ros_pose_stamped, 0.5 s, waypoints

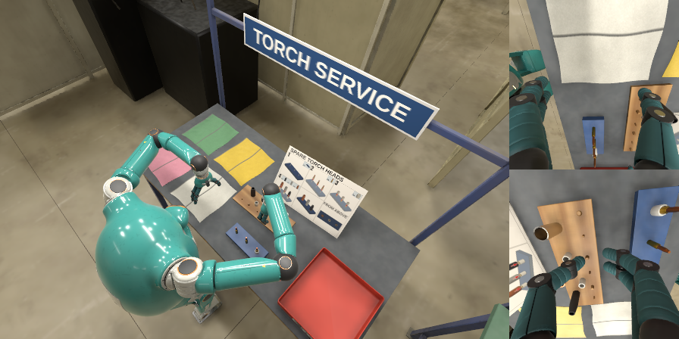R 463 -210 970, 0 0 -100, -100 4 0, 25, tips 0 -22 145, 12 20 146, -12 21 146. L 341 94 988, -1 -1 -100, 100 -10 -1, 126, tips 0 75 145, 12 -74 147, -12 -74 147. Base. Camera 7 -566 2166, 41 41 -82, 70 -71 0
right_pose: {position: {x: 0.4626, y: -0.2104, z: 0.9699}, orientation: {x: -0.693, y: 0.721, z: 0.003, w: 0.000}}
right_gripper: {position: 0.0255}
right_thumb: {thumb_x: 0.0000, thumb_y: -0.0219, thumb_z: 0.1450}
right_index: {index_x: 0.0115, index_y: 0.0201, index_z: 0.1462}
right_middle: {middle_x: -0.0115, middle_y: 0.0212, middle_z: 0.1464}
left_pose: {position: {x: 0.3410, y: 0.0943, z: 0.9878}, orientation: {x: -0.741, y: -0.672, z: 0.008, w: 0.003}}
left_gripper: {position: 0.1261}
left_thumb: {thumb_x: 0.0000, thumb_y: 0.0751, thumb_z: 0.1455}
left_index: {index_x: 0.0115, index_y: -0.0740, index_z: 0.1466}
left_middle: {middle_x: -0.0115, middle_y: -0.0740, middle_z: 0.1466}
base: {forward: 0.0000, left: 0.0000, turn_left: 0.000}

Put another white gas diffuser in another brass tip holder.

right_pose: {position: {x: 0.5375, y: -0.1807, z: 0.9528}, orientation: {x: -0.690, y: 0.724, z: 0.001, w: 0.002}}
right_gripper: {position: 0.0258}
right_thumb: {thumb_x: 0.0000, thumb_y: -0.0212, thumb_z: 0.1449}
right_index: {index_x: 0.0115, index_y: 0.0196, index_z: 0.1461}
right_middle: {middle_x: -0.0115, middle_y: 0.0213, middle_z: 0.1464}
left_pose: {position: {x: 0.3409, y: 0.0944, z: 0.9882}, orientation: {x: -0.741, y: -0.672, z: 0.008, w: 0.002}}
base: {forward: -0.0002, left: 0.0000, turn_left: 0.000}
